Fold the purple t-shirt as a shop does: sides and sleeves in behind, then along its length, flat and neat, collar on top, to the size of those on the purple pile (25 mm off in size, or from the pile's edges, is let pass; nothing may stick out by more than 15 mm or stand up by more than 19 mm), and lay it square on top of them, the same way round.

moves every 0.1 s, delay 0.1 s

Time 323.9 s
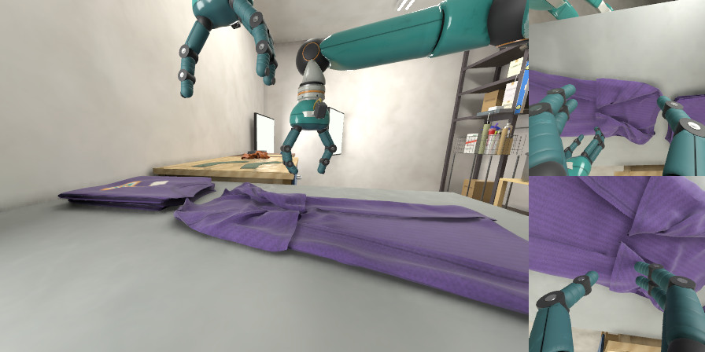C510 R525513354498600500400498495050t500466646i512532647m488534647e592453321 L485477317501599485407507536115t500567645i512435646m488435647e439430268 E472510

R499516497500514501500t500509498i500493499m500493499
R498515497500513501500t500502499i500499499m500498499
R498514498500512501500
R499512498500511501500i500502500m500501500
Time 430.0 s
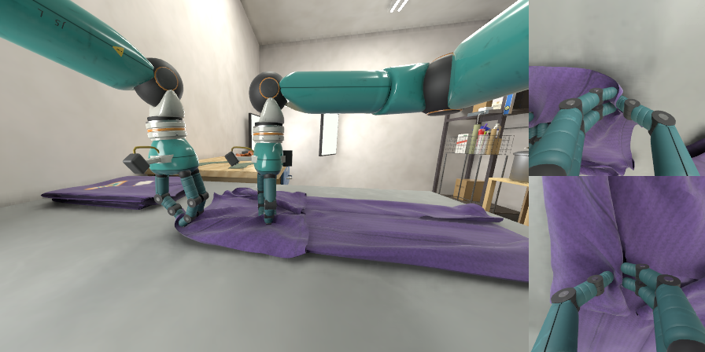C510 R501535336500600500494500600008t500488642i512513645m488513645e576476330 L460534330507600506404505526000t500505642i512493644m488493644e415455269 E472510

Rt500511496i500491497m500491497
Rt500511496i500491497m500491497
Rt500513494i500490496m500489496
Rt500520488i500483492m500482492
Rt500521487i500482491m500481491
Rt500522486i500482491
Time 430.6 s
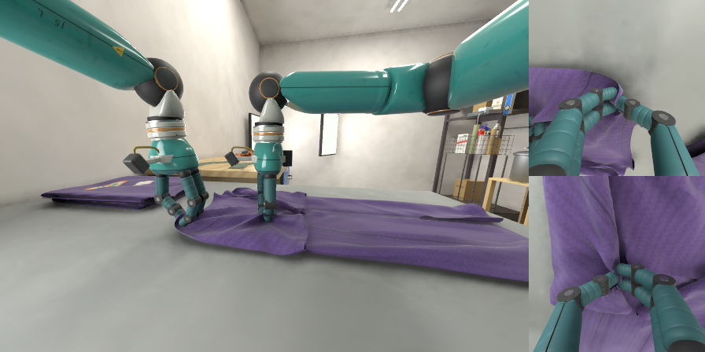C510 R501535336500600500494500600000t500495641i512506643m488507644e576476330 L460534330507600506404505526000t500505642i512493644m488493644e415455269 E472510

Ri500482491m500481490
Rt500522486
hold
Ri500482491
hold
Rm500480490
hold
Ri500482490
R500499501t500523485
R500498502
R500496503500498500500
R500494504500497500500
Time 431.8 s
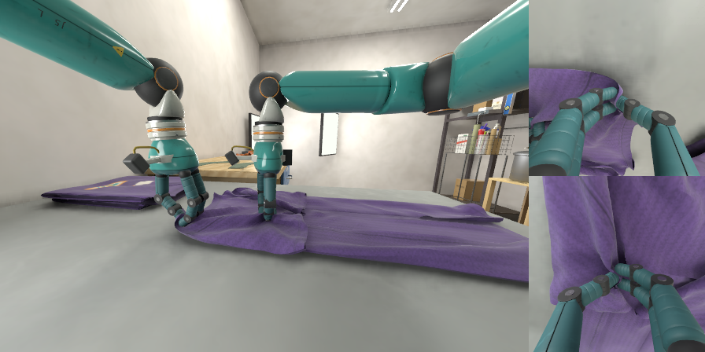C510 R501534337500600500493500600000t500495641i512505644m488506644e576476330 L460534330507600506404505526000t500505642i512493644m488493644e415455269 E472510

R499496506500496500500
R499498507500495500500
R499500507500495500500
R499500507500495500500
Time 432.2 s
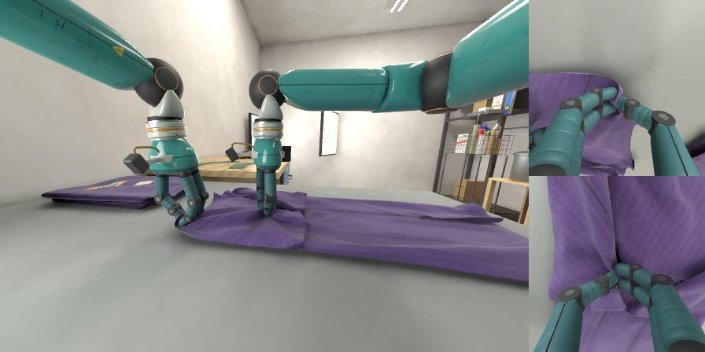C510 R501533339500600500487500599000t500495641i512505644m488506644e575475330 L460534330507600506404505526000t500505642i512493644m488493644e415455269 E472510

R499500507500495500500
R499500507500495500500
R500500508500495500500
R500500507501496500500
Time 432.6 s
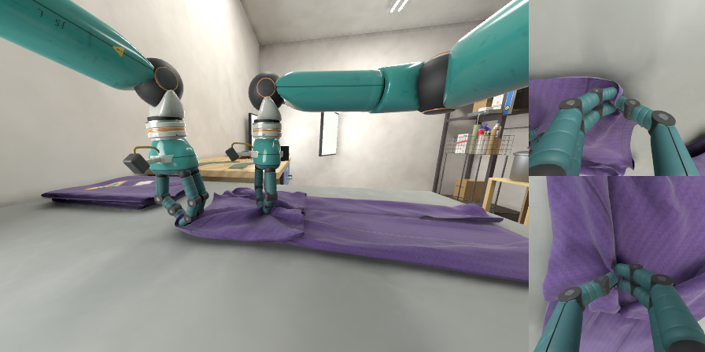C510 R500533342500600500480500598000t500495641i512505644m488506644e574476330 L460534330507600506404505526000t500505642i512493644m488493644e415455269 E472510

R500500505501497500500
R500500503500498500500
R500500502
hold
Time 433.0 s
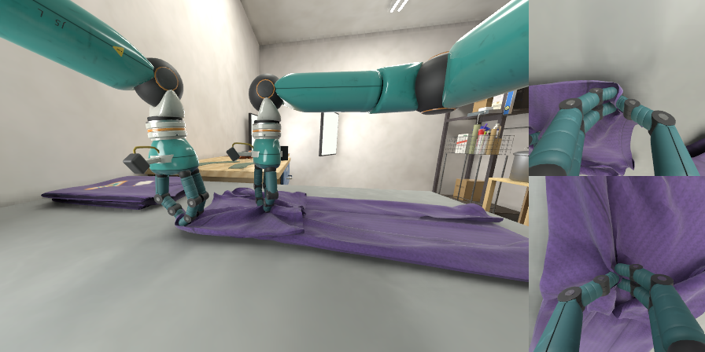C510 R500533344500600500476500597000t500495641i512505644m488506644e574476330 L460534330507600506404505526000t500505642i512493644m488493644e415455269 E472510

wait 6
R500501501
R500502501
R500503501
R500503501
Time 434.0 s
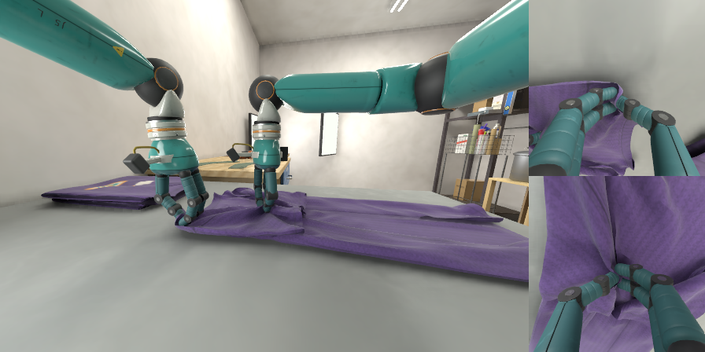C510 R500534345500600500476500597000t500495641i512505644m488506644e574476330 L460534330507600506404505526000t500505642i512493644m488493644e415455269 E472510

R500503501
R499502501t500523486
R499501502t500516491i500488494m500486493
R499500503t500501500i500501500m500500499
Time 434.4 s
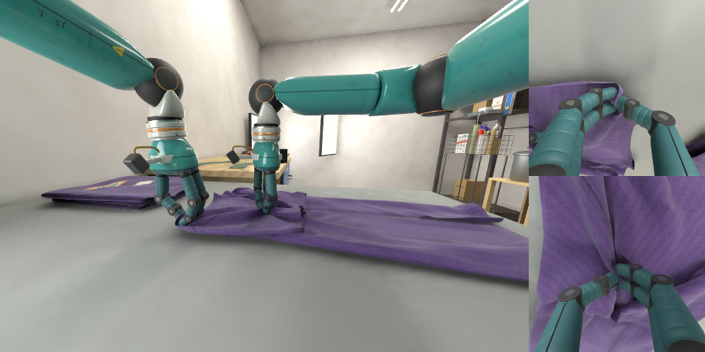C510 R500535345500600500476500597000t500495642i512505644m488506644e574476330 L460534330507600506404505526000t500505642i512493644m488493644e415455269 E472510

R499500503t500489503i500510502m500509502
R499500503t500488504i500511503m500510503
R500500503t500484504i500514503m500512503
R500500502t500492502i500507502m500506501
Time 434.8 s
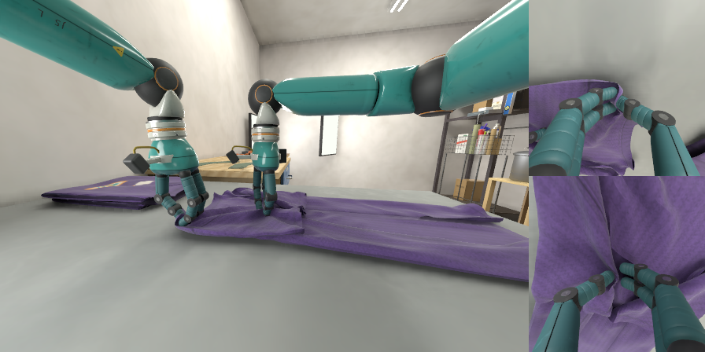C510 R500535346500600500476500597012t500485645i512514646m488514646e573477330 L460534330507600506404505526000t500505642i512493644m488493644e415455269 E472510

R499499502t500494500i500506500m500505500
R499499502
R499500503t500496500i500504500m500504500
R499500503t500497500m500504500
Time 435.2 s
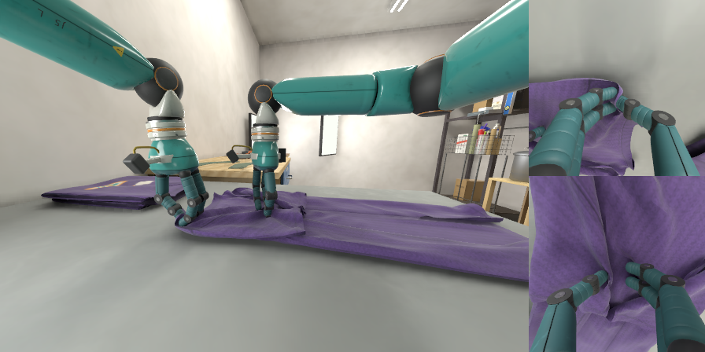C510 R500535347500600500476500597027t500477645i512521647m488521647e572477331 L460534330507600506404505526000t500505642i512493644m488493644e415455269 E472510

R499500503t500496500i500504500m500505500
R500500503i500504500
R500500502t500496500i500505500m500505500
R499499502
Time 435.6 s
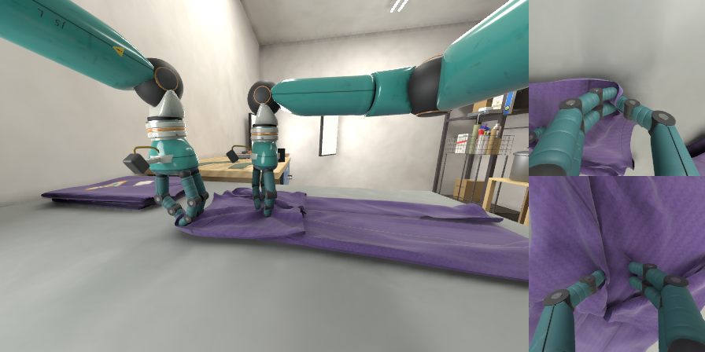C510 R499535348500600500476500597034t500474646i512525647m488525647e572477331 L460534330507600506404505526000t500505642i512493644m488493644e415455269 E472510

R499499503t500496500i500504500m500505500
Rt500496500i500503500
R500498502i500503500m500503500
R500496501
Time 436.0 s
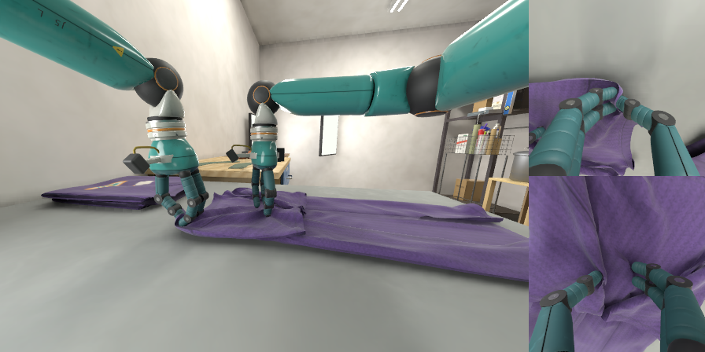C510 R499534349500600500476500597044t500469646i512529647m488530647e571476331 L460534330507600506404505526000t500505642i512493644m488493644e415455269 E472510

R500491500
R500487500
R500484500
R500482500500499500500
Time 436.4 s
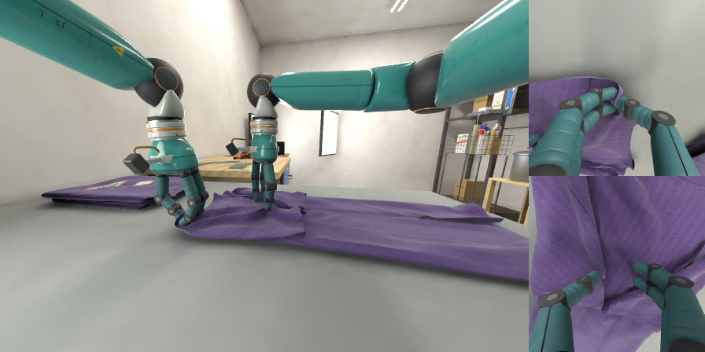C510 R499530349500600500476500597045t500468646i512530647m488531647e571475331 L460534330507600506404505526000t500505642i512493644m488493644e415455269 E472510

R498482502501495500500
R497482504501491500500t500496500i500504500m500504500
R494483508501489500500t500495500i500506500m500505500
R492485512502488500500t500495500i500505500m500505500
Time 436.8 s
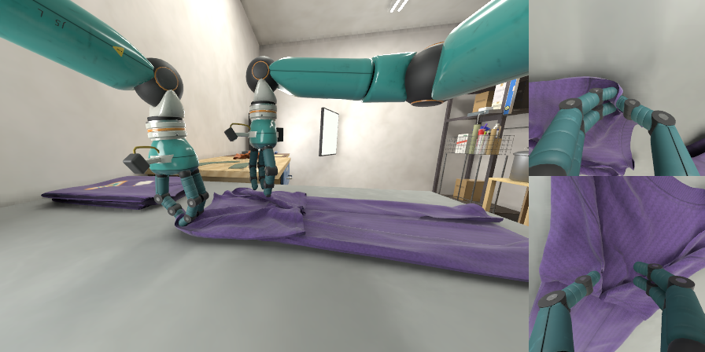C510 R498521351500600501465499594051t500466646i512533647m488533647e570471331 L460534330507600506404505526000t500505642i512493644m488493644e415455269 E472510

R490489514502487500500e486492503
R489493515502487499500
R489497515502487500500
R491499515502488500500
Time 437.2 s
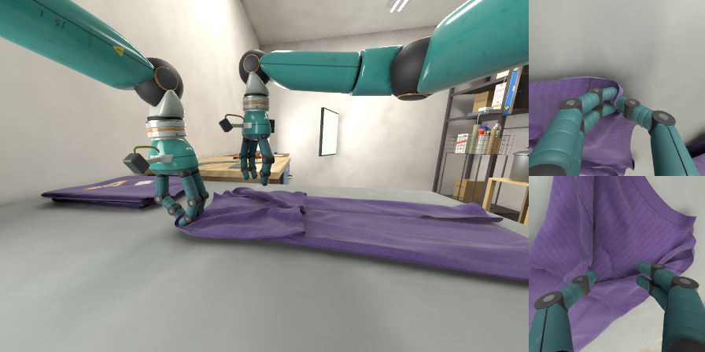C510 R493518358500600504448496585056t500463646i512536647m488536647e564469332 L460534330507600506404505526000t500505642i512493644m488493644e415454269 E472510

R491500515502489500500
R490500516502489501500
R489501517502488501500
R490500518502488500500
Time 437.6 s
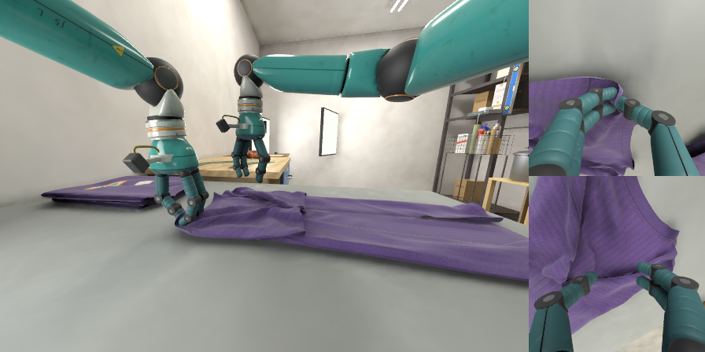C510 R489518365498600506435494575056t500463646i512536647m488536647e559470333 L460534330507600506404505526000t500505642i512493644m488493644e415454269 E472510

R489500518502488500500
R489500519502489501500
R489500520502489501500
R489500520502488500500
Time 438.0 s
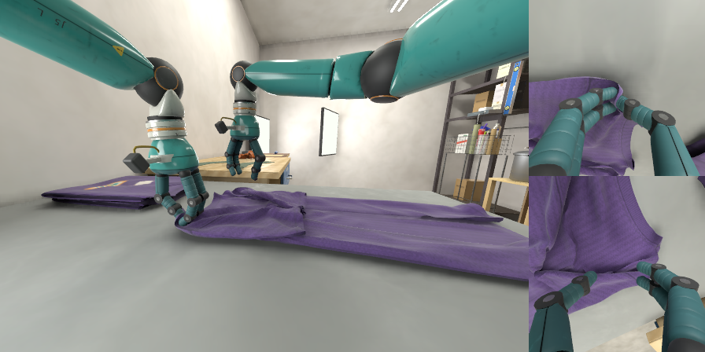C510 R485518373496600508423492563056t500463646i512536647m488536647e552470333 L460534330507600506404505526000t500505642i512493644m488493644e415454269 E472510

R488500520502489500500
R489500520502490500500
R490500519502490501500
R491500516502491501500
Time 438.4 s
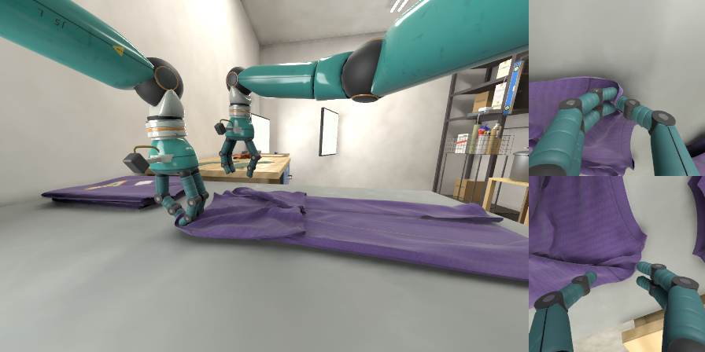C510 R480518381495599509414491549056t500463646i512536647m488536647e543470333 L460534330507600506404505526000t500505642i512493644m488493644e415454269 E472510

R493500513502494500500
R494500511501496500500
R496500508501497500500
R498500505501498500500
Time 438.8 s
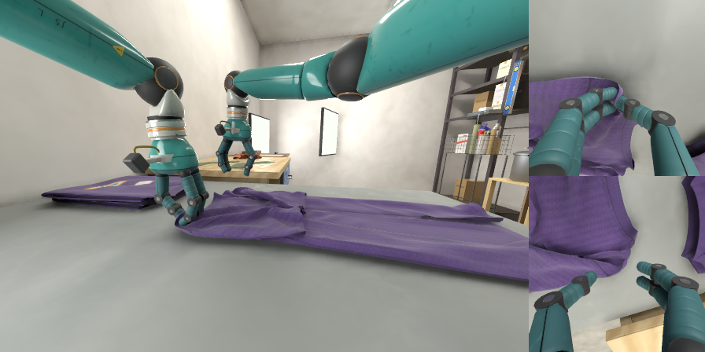C510 R477518386494599510410490543056t500463646i512536647m488536647e538469332 L460534330507600506404505526000t500505642i512493644m488493644e415454269 E472510

hold
hold
hold
R499501501t500501500i500499500m500499500
R498502501501501499500t500510499i500492499m500492499
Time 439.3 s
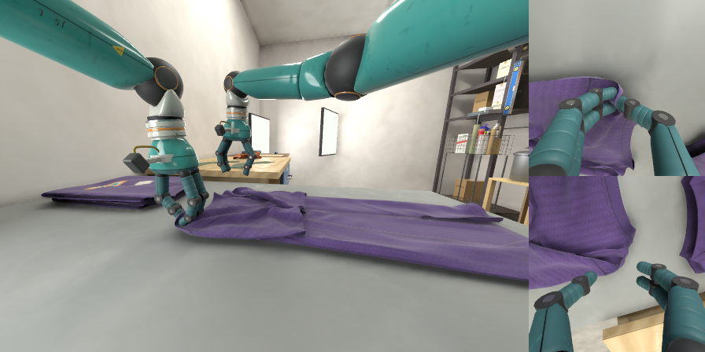C510 R477518386493599511410490542056t500463646i512536647m488536647e537469332 L460534330507600506404505526000t500505642i512493644m488493644e415454269 E472510

R496504502501502498500t500503500i500496500m500496500
R495506504502504498500t500509498i500493499m500493499
R493509505503505497500t500499500i500500501m500499500
R493511505503505497500i500501500
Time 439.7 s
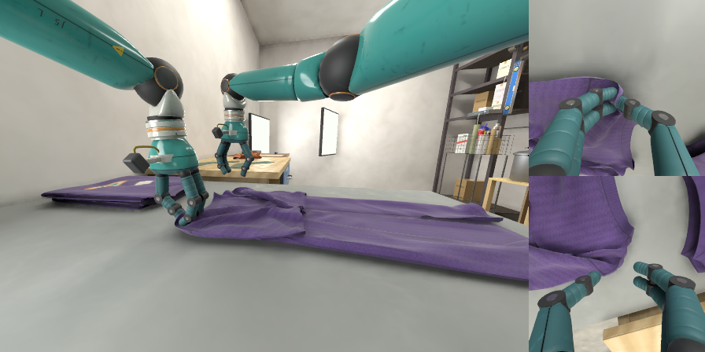C510 R476520387496599512411491545045t500469645i512531646m488531646e534470331 L460534330507600506404505526000t500505642i512493644m488493644e415454269 E472510

R493512504503505497500i500502500m500502500
R495513503503506496500
R496514502503506496500
R497515502503505497500
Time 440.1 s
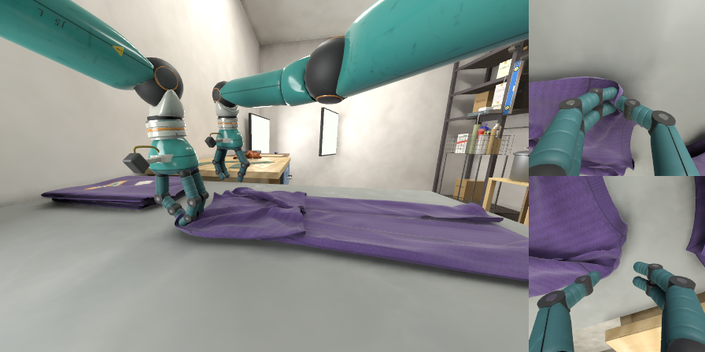C510 R473525389502599517414493551046t500468645i512531646m488531646e527471329 L460534330507600506404505526000t500505642i512493644m488493644e415454269 E472510

R499516501503504498500
R499516500502503498500
R499515500
R500514500
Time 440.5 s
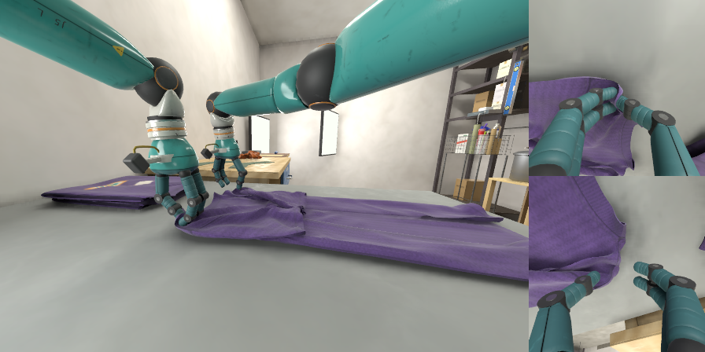C510 R472531390507598520418494557047t500468645i512531646m488531646e523475328 L460534330507600506404505526000t500505642i512493644m488493644e415454269 E472510

R501511500
R500507500t500502500i500498500m500498500
R500503500t500505500i500496500m500496500
R501501499t500503500i500497500m500497500
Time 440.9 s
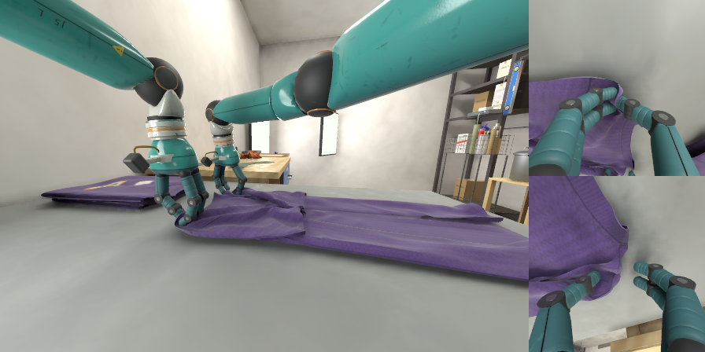C510 R472536390508598520418495557046t500468645i512531646m488531646e523477327 L460534330507600506404505526000t500505642i512493644m488493644e415454269 E472510

R502500498t500505499i500496499m500496499
R503500499t500513497i500489498m500490498e505496502
R502500499t500502500i500499500m500499500
R501500499t500508498i500493499m500494499
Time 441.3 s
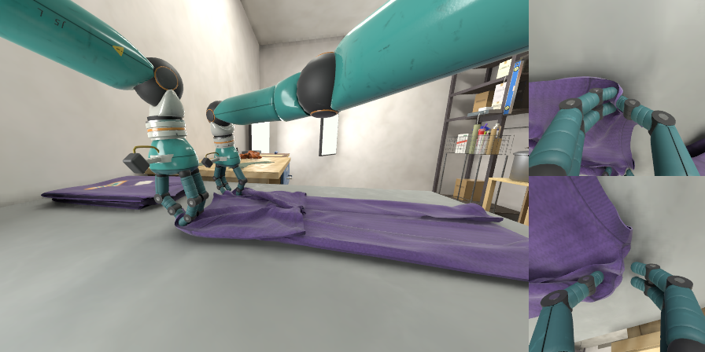C510 R473536389508598520418495557034t500475644i512526646m488526645e524477328 L460534330507600506404505526000t500505642i512493644m488493644e415454269 E472510

R502501498t500497502i500501501m500500501
Rt500503500i500497500m500497500
R502500499t500498502i500500501m500500501
R502500498t500506499i500495500m500496500
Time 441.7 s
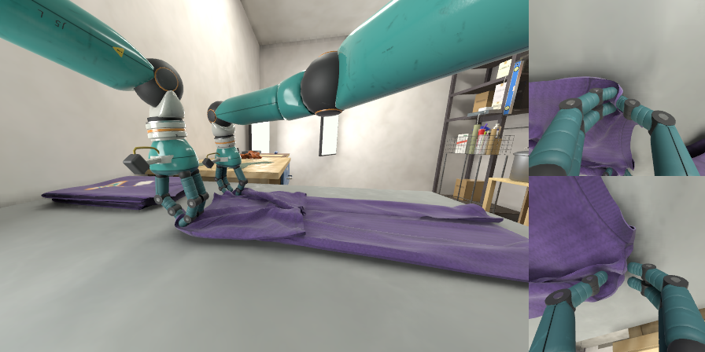C510 R474536389508598520418495557027t500478645i512522646m488522646e526477329 L460534330507600506404505526000t500505642i512493644m488493644e415455269 E472510

R502500499t500516494i500487496m500488497
R502500499t500527487i500479492m500479492
R502500499t500525488i500479492m500479492
R502500499t500512495i500488496m500488496
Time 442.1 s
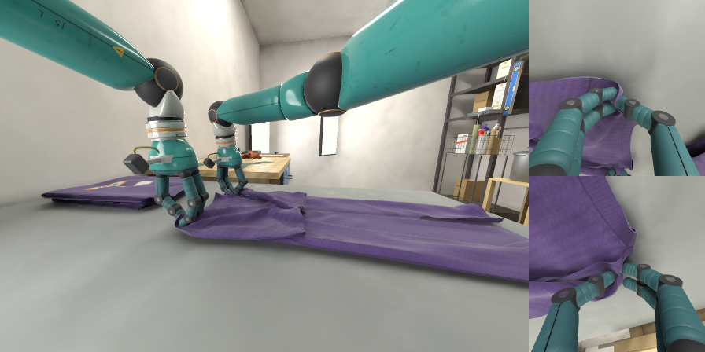C510 R475536388508598520418495557000t500496638i512509642m488509642e528477329 L460534330507600506404505526000t500505642i512493644m488493644e415455269 E472510

R502500499t500504500i500493499m500495500
R502500499m500494499
R502501499
R502501498t500508497i500490497m500491497
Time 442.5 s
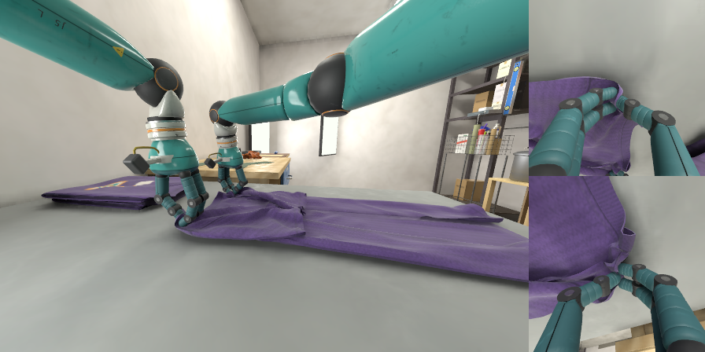C510 R476536388508598520418495557000t500496640i512509644m488508644e530477330 L460534330507600506404505526000t500505642i512493644m488493644e415455269 E472510

R502500498t500517491i500483492m500484493
R502500498t500520488i500480490m500482491
R502500499t500521487i500479489m500481490
hold
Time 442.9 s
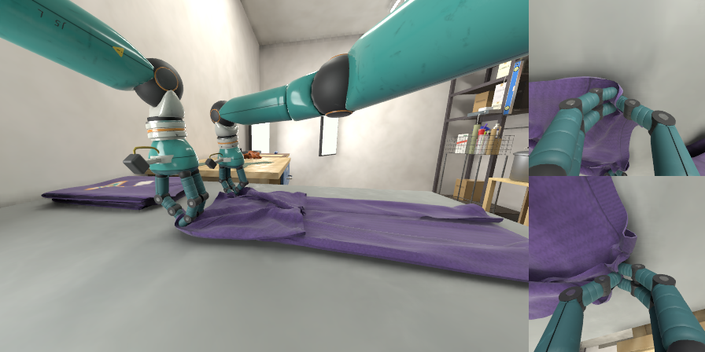C510 R476537387508598520418495557000t500497640i512508644m488507644e532477330 L460534330507600506404505526000t500505642i512493644m488493644e415455269 E472510

hold
hold
Rm500481490
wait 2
R500499500i500478489 L500498500
R500497500500499501500 L501497500500500501500
R501493500500498502500 L501494499501500502500
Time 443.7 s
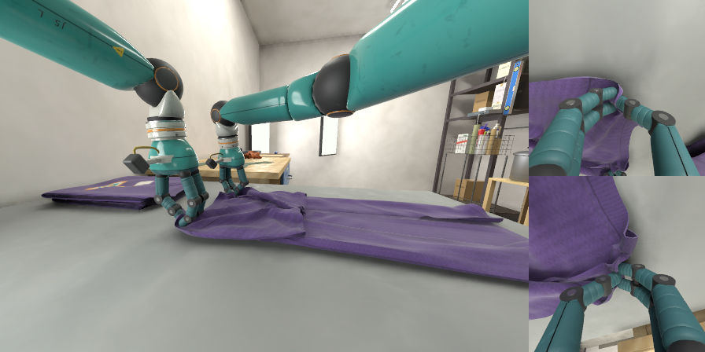C510 R477536387507598520418495557000t500498640i512508645m488507644e532477330 L460534330507600506404505526000t500505642i512493644m488493644e415454269 E472510

R502491500500498502500 L502492499501500503500
R503488500500497503500t500521486 L503488499502500504500
R503485500500496504500 L506487499502500505500
R505483499500495505500 L508484499503499505500
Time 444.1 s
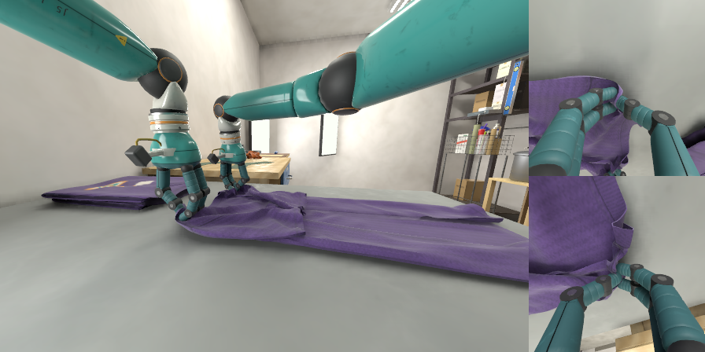C510 R477533387504598520416492554000t500498640i512507645m488507644e535475331 L461530330503600507403501526000t500505642i512493644m488493644e416451268 E472510

R507482498500495506500 L510483498503499506500
R511481498499494506500 L514483496502500506500
R514481498498493505500m500480490 L518483495502500506500
R518482496498493505500 L521484495503500506500
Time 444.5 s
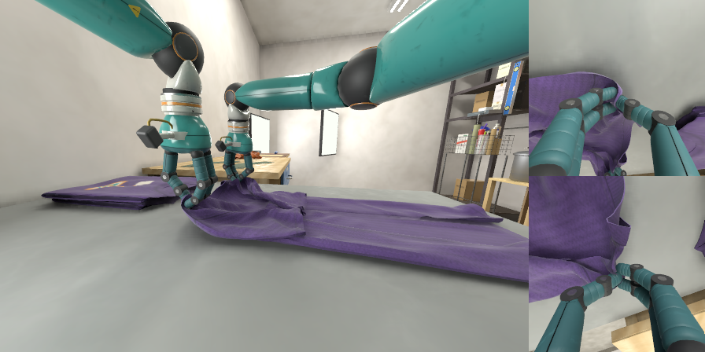C510 R480525386494598520413485547000t500498640i512506645m488507644e545473333 L465523329494599511404492525000t500505642i512493644m488493644e421445269 E472510

R521484495498493505500 L523487495503500506500
R523487494498494505500 L524490495502500505500
R524491494498494504500 L525492494502500503500
R525493495498495503500 L525494494502500502500
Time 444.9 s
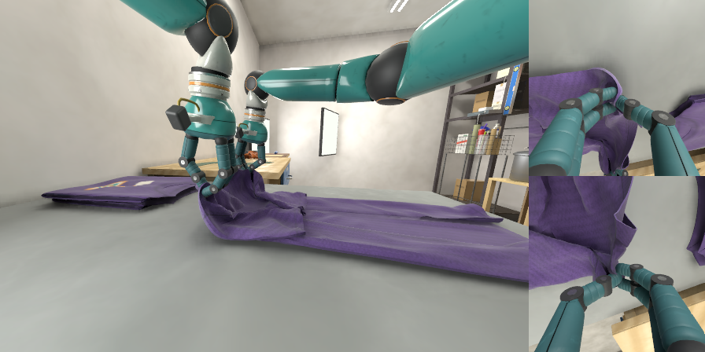C510 R490518384484597516410479538000t500498640i512506645m488507644e562471333 L476517326486598515405482524000t500505642i512493644m488493644e432439270 E472510

R526494495498496502500 L526494494502500502500
R527495494498496502500e529493494 L527495494502500502500
R529496494498496502500 L528496493502500502500e527493501
R529496494498496502500 L528498493501500502500
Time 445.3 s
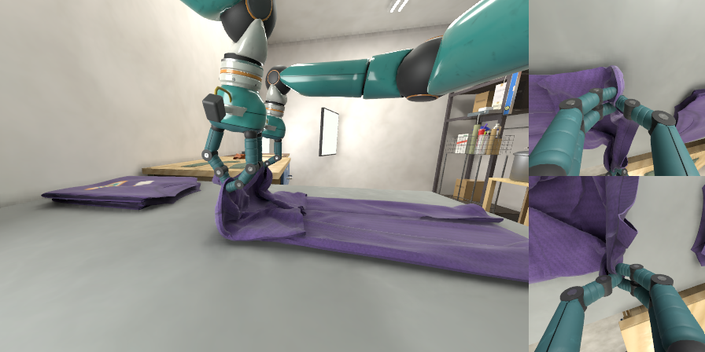C510 R501515381480597513408477532000t500498640i512506645m488507644e574468330 L487515324483597518405478524000t500505642i512493644m488493644e442436271 E472510

R529497493498496501500 L528498494502500502500
R529500493498496500500 L527500493501500500500
R528500494 L526500493501500499500
R527500494498499500500 L526500494
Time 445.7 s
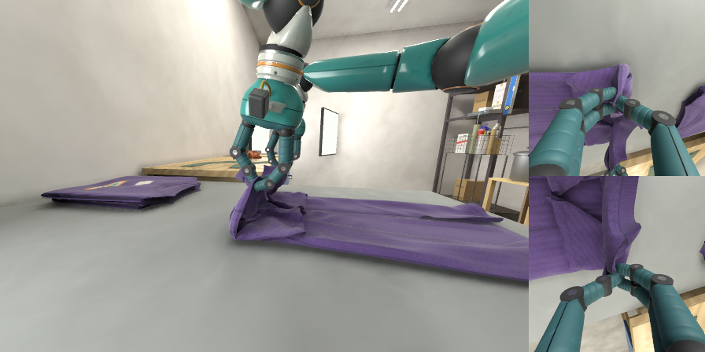C510 R513514378478597510407476528000t500498640i512506645m488507644e585467326 L499514321481596520406477523000t500505642i512493644m488493644e451435271 E472510

R528500494498499499500 L527500494501500498500
R527500494498498499500 L526500493
R525500494 L524500494
R523500495499499499500 L521500495501500499500
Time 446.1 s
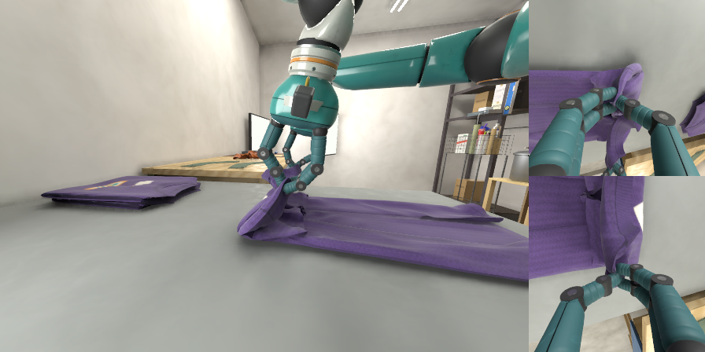C510 R524514376479597507406478526000t500498640i512506645m488507644e592465323 L509514319483596521405478523000t500505642i512493644m488493644e457436271 E472510

R519500495499499499500 L518500496
R515500496 L514500496
R512500497499499500500 L511500497500501499500
R508500498 L507500498
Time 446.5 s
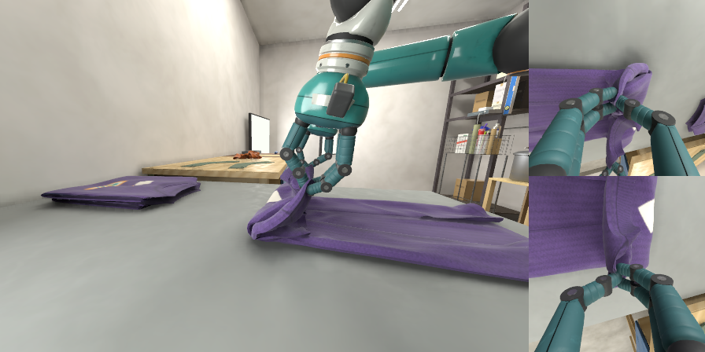C510 R533514374479598506406479525000t500498640i512506645m488507644e598463318 L517514317484596522405479523000t500505642i512493644m488493644e464437270 E472510

R505500499499500499500 L504500499
Ri500480489
R501500500500500500500
R500500500
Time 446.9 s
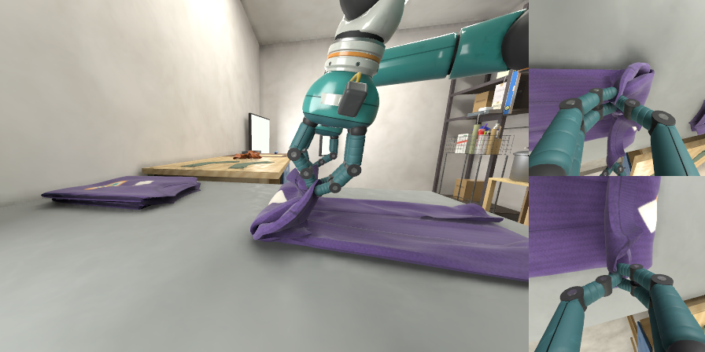C510 R534514373480598505405479525000t500498640i512506645m488507644e599463318 L519514316484596522405479524000t500505642i512493644m488493644e465437270 E472510

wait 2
L500500500
hold
B499499500
B497496500
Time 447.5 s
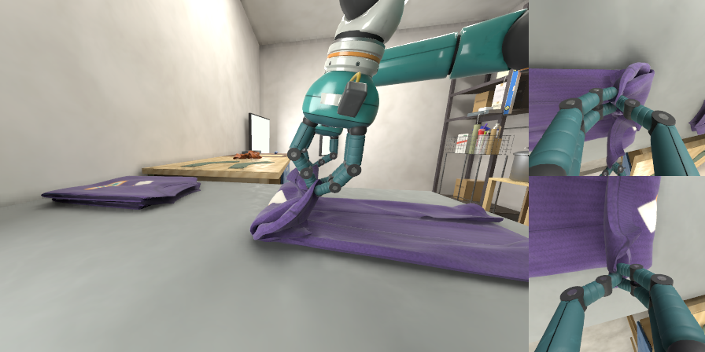C510 R534514373480598505405479525000t500498640i512506645m488507644e599463318 L519514316484596522405479524000t500505642i512493644m488493644e465437270 E472510

B491490500
B485482500
B479475500
B475470500
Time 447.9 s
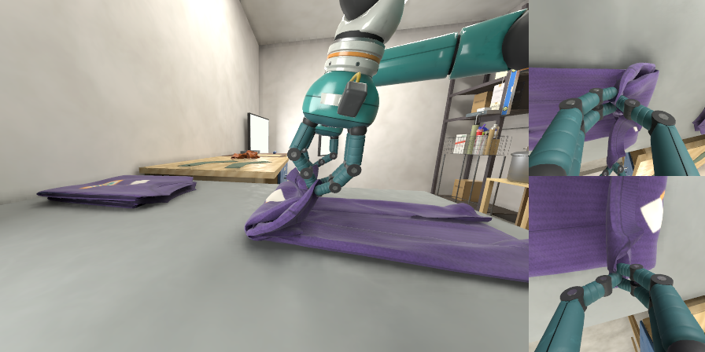C510 R534514373480598505405479525000t500498640i512506645m488507644e599463318 L519514316485596522405480524000t500505642i512493644m488493644e465437270 E472510

B472468500
B472467500
B473468500
B475470500
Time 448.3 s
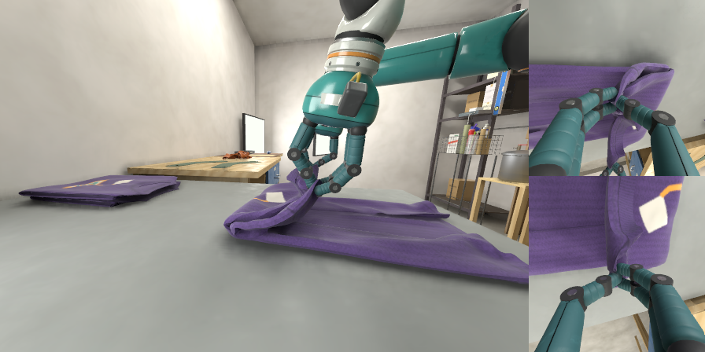C510 R534514374480598505406479525000t500498640i512506645m488507644e597463319 L519514316484596522405479524000t500505642i512493644m488493644e462437271 E472510

B478475500
B483481500
B489488500
hold
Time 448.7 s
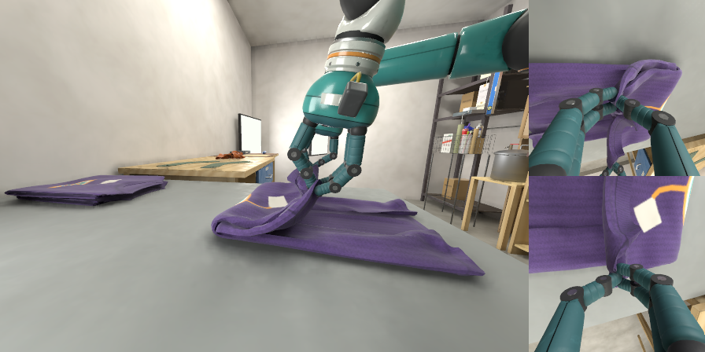C510 R534514374480598505406479525000t500498640i512506645m488507644e598463318 L519514316484596522405479524000t500505642i512493644m488493644e463437270 E472510

hold
hold
B499499500
hold
